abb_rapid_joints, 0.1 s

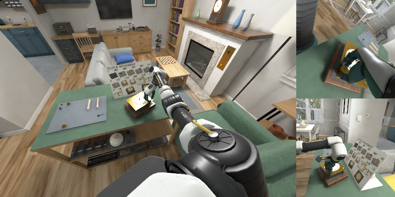R joints 49 28 47 55 -107 -98, 514 -392 100, 0 0 -100, 5 100 0, 21, tips 15 26 125, 24 62 125, 6 62 126, -10 40 66, -21 39 60. Torso joints 444. Base. Head -35 46. Camera 59 -52 698, 57 -40 -72, -58 -81 0
MoveAbsJ [48.7,28.1,47.1,55.4,-106.7,-97.8], vmax, fine, tool0;
g_MoveTo 21.2;
Set_thumb [14.9,25.9,124.8];
Set_index [23.7,62.4,125.4];
Set_middle [6.3,61.7,126.3];
Set_ring [-9.8,39.9,66.0];
Set_little [-21.4,39.1,59.7];
Set_torso [444.0];
Set_base [0.0,0.0,0.0];
Set_head [-35.5,45.8];

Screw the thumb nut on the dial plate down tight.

MoveAbsJ [42.9,30.1,56.0,59.9,-102.6,-87.3], vmax, fine, tool0;
g_MoveTo 18.8;
Set_thumb [15.3,26.0,124.7];
Set_index [23.7,57.4,125.4];
Set_middle [6.2,61.9,124.8];
Set_ring [-9.9,40.6,65.3];
Set_little [-20.8,39.0,59.3];
